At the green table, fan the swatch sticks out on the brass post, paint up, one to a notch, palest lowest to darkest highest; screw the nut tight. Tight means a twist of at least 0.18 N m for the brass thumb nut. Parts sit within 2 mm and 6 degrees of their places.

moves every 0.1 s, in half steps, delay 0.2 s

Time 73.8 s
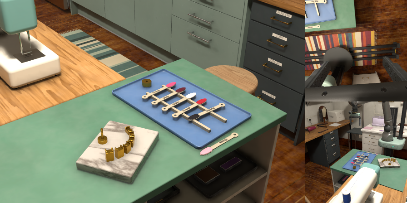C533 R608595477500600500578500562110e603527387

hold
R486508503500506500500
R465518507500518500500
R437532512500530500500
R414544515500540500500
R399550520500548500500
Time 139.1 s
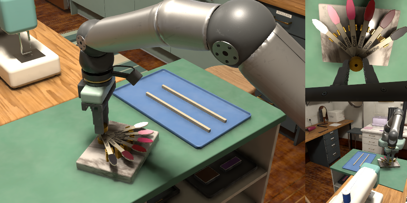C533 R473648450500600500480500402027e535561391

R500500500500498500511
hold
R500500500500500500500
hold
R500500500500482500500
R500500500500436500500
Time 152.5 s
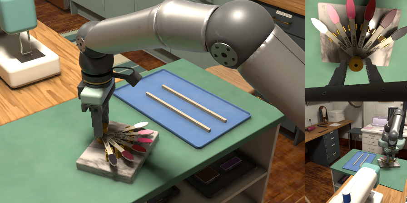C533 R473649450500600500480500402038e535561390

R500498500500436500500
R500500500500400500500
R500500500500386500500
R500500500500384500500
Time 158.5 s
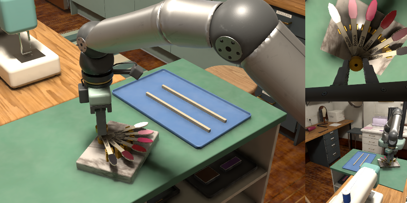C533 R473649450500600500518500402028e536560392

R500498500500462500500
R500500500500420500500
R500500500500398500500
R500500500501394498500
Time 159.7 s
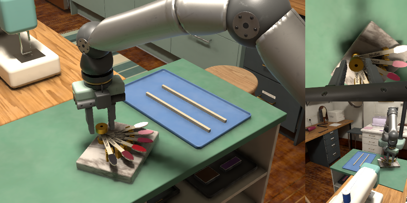C533 R473649450500600500589500545038e544558403

R500500500500392500500
R500500500500394500500
R500500500500394500500
R500500500500394500500
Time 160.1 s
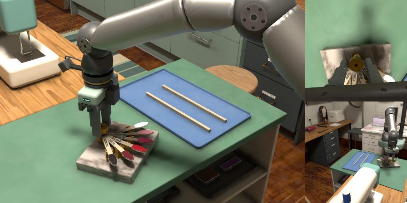C533 R473649450500600500527500596038e547559408

R500502500501394498500
R500502500501394498500
R500500500500392500500
R500498500500392500500
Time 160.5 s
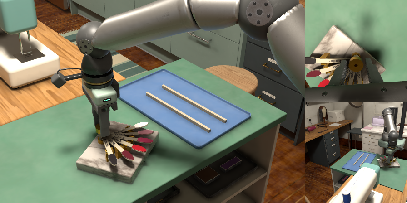C533 R473649450500600500448500585038e550560413

R500500500500394500500
R500502500498396499500
R500502500498416499500
R500500500500442500462
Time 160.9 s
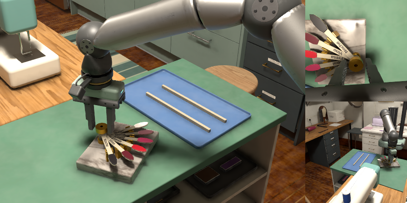C533 R473649450500600500402500520038e553562418

R500500500500468500500
R500500500
hold
R500500500500504500500
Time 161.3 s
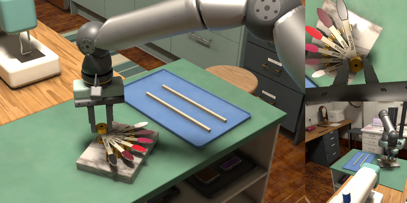C533 R473649450500600500402500482027e554564421

R500500500500538500500
R500500500500584500500
R500500500500606500500e491490484
R500500500500610500500
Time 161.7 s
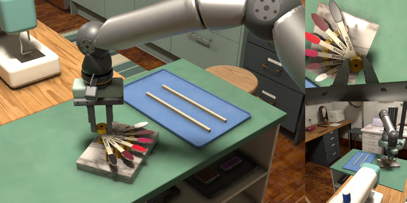C533 R473649450500600500400500503027e554563420

R500500500500612500500
R500500500502612501500
R500500500502610501500
R500500500500610500500
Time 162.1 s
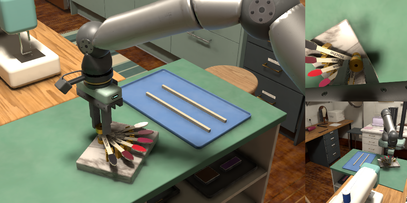C533 R473649450500600500437500577027e551561416

R500500500500610500500
R500500500500610500500
R500500500501610498500
R500500500501612498500
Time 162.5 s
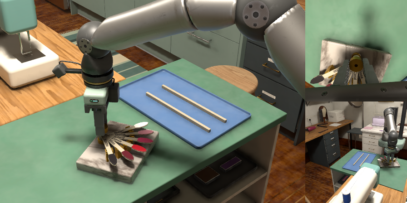C533 R473649450500600500517500599027e548559410

R500500500500612500500
R500500500500610500500
R500500500501610498500
R500500500501612498500
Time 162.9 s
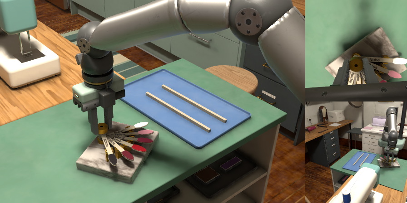C533 R473649450500600500585500552027e545558405

R500500500500612500500
R500500500500610500500
R500500500500598500500
R500500500501584498500
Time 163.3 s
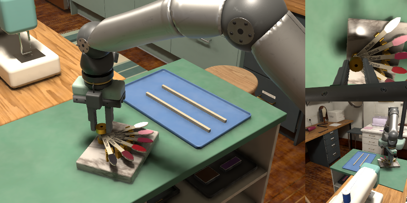C533 R473649450500600500595500469027e541559400

R500500500501570498500
R500500500500554500500
R500500500500532500500
hold
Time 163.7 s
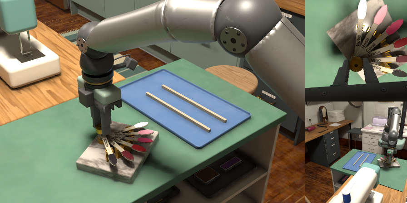C533 R473649450500600500561500421027e538559396

R500500500500504500500
hold
R500500500500502500518
hold
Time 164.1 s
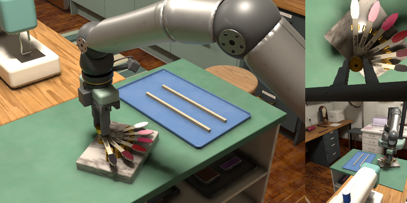C533 R473649450500600500554500416027e538560395

hold
hold
hold
R500482500
R500456500500500500535
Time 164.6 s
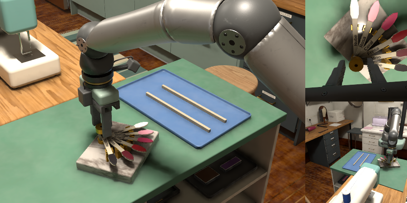C533 R473649450500600500553500415045e538560395

R500430500
R500416500
R500422500
R500440500
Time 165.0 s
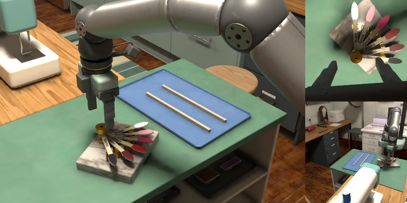C533 R473638450500600500553500415080e540557394

R500466500
hold
hold
hold
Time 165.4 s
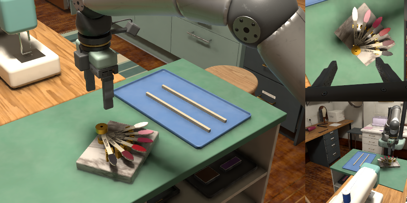C533 R473626450500600500553500415080e542554393

hold
hold
hold
hold
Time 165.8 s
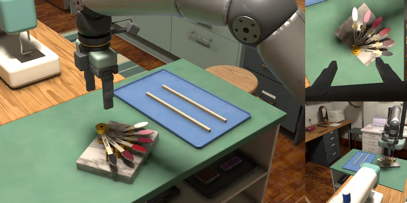C533 R473627450500600500553500415080e542554393

hold
hold
hold
hold
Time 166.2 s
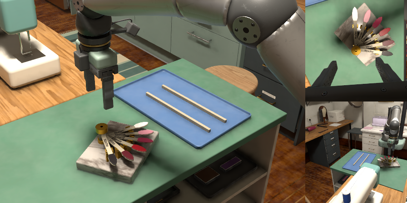C533 R473627450500600500553500415080e542554393

done
